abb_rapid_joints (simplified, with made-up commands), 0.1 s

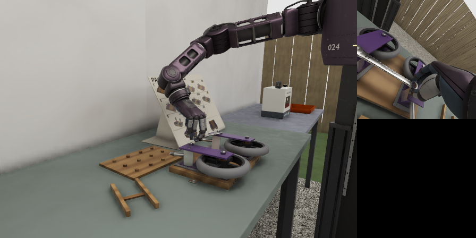R joints 78 41 -113 65 139 -64 -109, 483 -188 97, -1 3 -100, -37 93 3, 11, tips 12 27 104, 19 52 105, 5 49 105, -8 36 47, -18 35 43. Torso joints 777. Base. Camera 836 448 307, -41 -89 -21, -91 42 1
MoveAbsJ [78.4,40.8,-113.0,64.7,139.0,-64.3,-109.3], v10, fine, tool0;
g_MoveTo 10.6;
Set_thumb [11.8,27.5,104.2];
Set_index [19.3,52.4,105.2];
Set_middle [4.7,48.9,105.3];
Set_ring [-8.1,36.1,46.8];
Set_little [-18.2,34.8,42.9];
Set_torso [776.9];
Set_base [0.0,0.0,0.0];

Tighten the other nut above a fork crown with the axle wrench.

MoveAbsJ [78.6,41.5,-113.1,65.6,138.7,-64.3,-109.3], v40, fine, tool0;
g_MoveTo 0.5;
Set_thumb [14.9,43.9,98.5];
Set_index [17.7,40.7,101.0];
Set_middle [4.7,44.0,103.3];
Set_ring [-8.2,35.3,47.3];
Set_little [-17.7,34.1,43.5];
Set_base [0.0,-0.1,0.0];
